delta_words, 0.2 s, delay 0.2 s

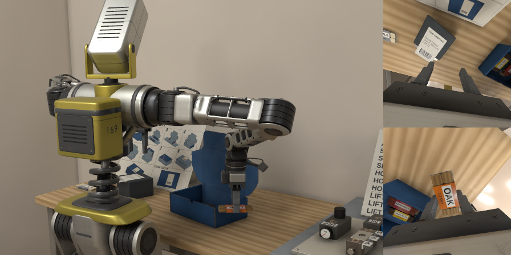R 126 520 1547, -3 100 1, 1 1 -100, 45. L -221 415 1946, 0 100 0, 83 0 -56, 62. Base. Camera 617, 0 17 99, 100 2 0

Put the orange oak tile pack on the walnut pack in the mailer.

R left 31 up 16 away 90 tipaway 2 ccw 14 tipleft 3 close 3 L right 0
